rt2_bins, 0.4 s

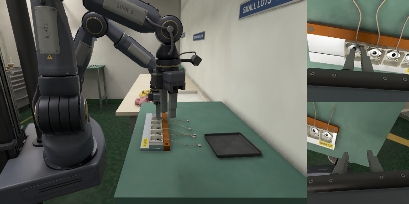R 344 -279 1072, 0 0 -100, 0 -100 0, 42. L 452 32 932, 0 0 -100, -35 -94 0, 14. Base. Camera 105 -736 1259, 37 88 -29, 92 -39 -2

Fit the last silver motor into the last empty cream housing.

0 128 128 128 128 128 128 157 114 101 127 128 128 115 223 128 128 128
